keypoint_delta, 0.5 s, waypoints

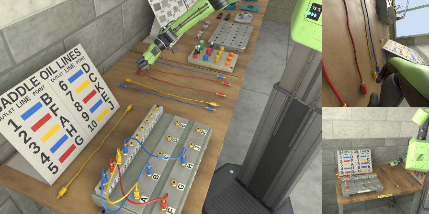R -91 667 1071, -70 70 16, -23 -1 -97, 15, tips 18 26 106, 17 68 108, 6 44 74, -10 40 66. Base. Camera 706, 2 65 76, 100 -3 0

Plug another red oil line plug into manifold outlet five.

R494548489492480520487480531t501500500i501501500m500499500r500500499 B500500500
